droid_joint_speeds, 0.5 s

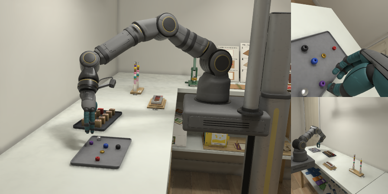R joints -23 54 17 67 27 49 -85, 458 384 857, 0 0 -100, -19 98 0, 18, tips 13 24 105, 20 55 105, 6 55 105. Torso joints 516. Base. Camera 182 1262 1174, 12 -97 -23, -99 -13 3

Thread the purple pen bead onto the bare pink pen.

[0.00, 0.07, 0.01, -0.01, 0.00, -0.05, -0.03, 0.77, 0.000, 0.000, 0.000, 0.000, 0.000, 0.000, 0.000, 0.000, 0.000, 0.000, 0.000, 0.000, 0.000]
